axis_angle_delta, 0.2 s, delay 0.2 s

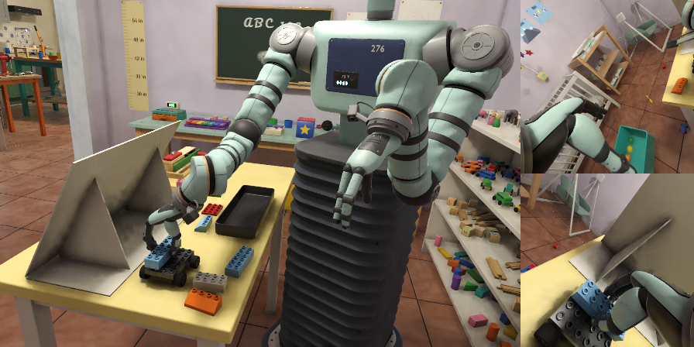R 554 -191 54, 0 0 -100, 39 -92 0, 26, tips 13 20 104, 18 58 105, 3 58 105. L 471 173 243, 0 0 -100, -100 0 0, 81, tips 13 10 103, 18 -89 104, 3 -90 105. Base. Camera 938 341 457, -75 -57 -33, -61 79 5

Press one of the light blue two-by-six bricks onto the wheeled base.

right position: 0.0 0.0 -0.4; gripper: 1.1; thumb: 0.3 2.7 -1.0; index: -0.1 -1.9 -0.6; middle: 0.0 -1.0 -0.3
left position: 0.0 0.0 0.0
base: 0.0 0.0 0.0
